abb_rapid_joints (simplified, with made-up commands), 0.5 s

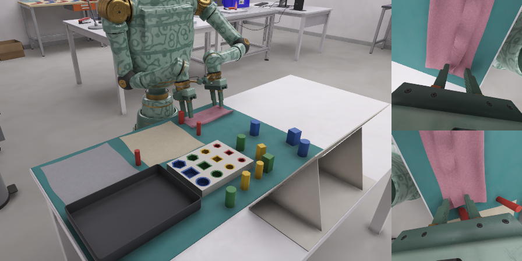R joints 4 -3 -27 117 124 127 68, 374 -94 780, 25 0 -97, 97 0 25, 36. L joints 48 32 -80 117 67 -109 25, 374 99 778, 24 0 -97, -97 0 -24, 36. Torso joints 320. Base. Camera 1281 -857 1367, -65 58 -49, 66 75 1
T_ROB_R: MoveAbsJ [4.3,-2.9,-27.4,116.6,123.8,127.3,68.2], v10, fine, tool0;
T_ROB_R: g_MoveTo 36.1;
T_ROB_L: MoveAbsJ [48.0,31.5,-79.7,116.7,66.6,-109.3,25.2], v10, fine, tool0;
T_ROB_L: g_MoveTo 35.9;
Set_torso [320.4];
Set_base [0.0,0.0,0.0];

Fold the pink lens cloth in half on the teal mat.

T_ROB_R: MoveAbsJ [5.6,-2.7,-27.4,115.9,122.8,131.6,66.1], v20, fine, tool0;
T_ROB_L: MoveAbsJ [48.6,31.4,-79.2,115.9,69.5,-109.5,24.6], v10, fine, tool0;
